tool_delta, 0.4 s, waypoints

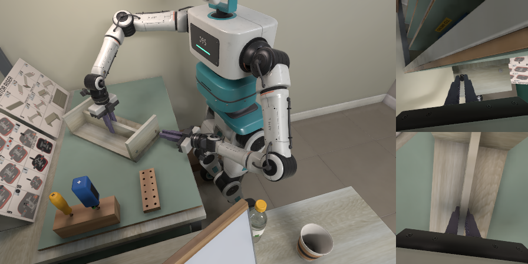R -436 724 795, 0 100 0, 46 0 89, 16. L -186 715 743, -87 18 45, -46 0 -89, 12. Base. Camera 1534, -3 69 72, 100 4 0

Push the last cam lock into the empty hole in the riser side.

R499500501500500499484 L499499513500500500488 B501500500
